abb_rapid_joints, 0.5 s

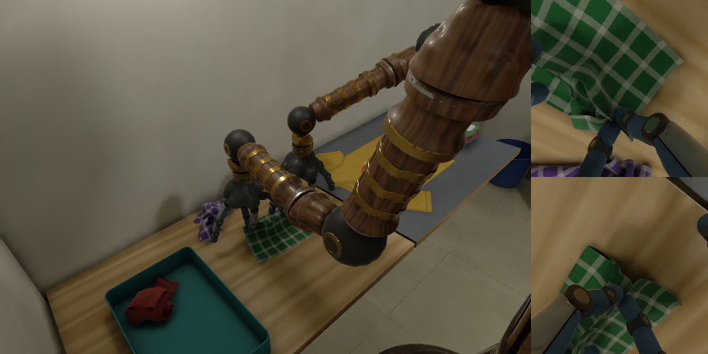R joints 21 55 -105 77 57 -70 -102, 619 2 60, 0 0 -100, -98 21 0, 0, tips 0 -8 179, 116 0 177, 1 10 180, -116 0 177. L joints 12 13 -19 83 4 -95 -8, 634 209 61, 0 0 -100, -97 26 0, 0, tips 0 7 181, 116 0 177, 0 -12 181, -116 0 177. Torso joints 598. Base. Camera -43 625 778, 67 -48 -57, -63 -78 -8
T_ROB_R: MoveAbsJ [21.1,54.5,-105.0,76.5,56.5,-69.8,-101.6], vmax, fine, tool0;
T_ROB_R: g_MoveTo 0.0;
T_ROB_R: Set_thumb [0.0,-7.9,179.1];
T_ROB_R: Set_index [115.9,0.0,177.0];
T_ROB_R: Set_middle [0.5,10.3,179.9];
T_ROB_R: Set_ring [-115.8,0.0,176.9];
T_ROB_L: MoveAbsJ [12.3,12.7,-19.4,83.4,4.0,-95.1,-7.9], vmax, fine, tool0;
T_ROB_L: g_MoveTo 0.0;
T_ROB_L: Set_thumb [0.0,6.9,180.8];
T_ROB_L: Set_index [115.5,-0.3,176.9];
T_ROB_L: Set_middle [-0.1,-11.6,180.9];
T_ROB_L: Set_ring [-116.0,0.0,177.1];
Set_torso [597.9];
Set_base [0.0,0.0,0.0];

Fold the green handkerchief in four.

T_ROB_R: MoveAbsJ [26.1,60.3,-106.3,90.5,54.3,-74.7,-96.8], vmax, fine, tool0;
T_ROB_R: Set_thumb [0.0,23.5,155.1];
T_ROB_R: Set_index [115.8,0.0,177.1];
T_ROB_R: Set_middle [-0.5,-35.8,140.8];
T_ROB_R: Set_ring [-116.1,0.0,176.3];
T_ROB_L: MoveAbsJ [12.8,9.8,-18.9,98.0,2.9,-102.4,-5.5], vmax, fine, tool0;
T_ROB_L: Set_thumb [0.0,-28.9,154.7];
T_ROB_L: Set_index [115.9,-0.3,177.2];
T_ROB_L: Set_middle [-0.1,36.9,139.6];
T_ROB_L: Set_ring [-115.6,0.0,177.3];
Set_base [0.1,-0.2,0.0];
